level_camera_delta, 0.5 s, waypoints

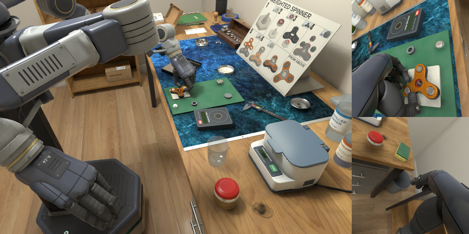R -184 407 247, 0 100 0, 97 0 -26, 96, tips 15 -12 123, 21 106 124, 4 106 125, -13 107 122, -28 104 102. L 2 575 849, 0 100 0, -67 0 75, 11, tips 17 -29 107, 17 -66 108, 6 -43 73, -10 -41 64, -22 -40 58. Base. Camera 594, -3 65 76, 100 5 0

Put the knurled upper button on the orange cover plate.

R500500500 L500484500500500500499t500500500i500500500m500500501r500500502l500501502 B500500500
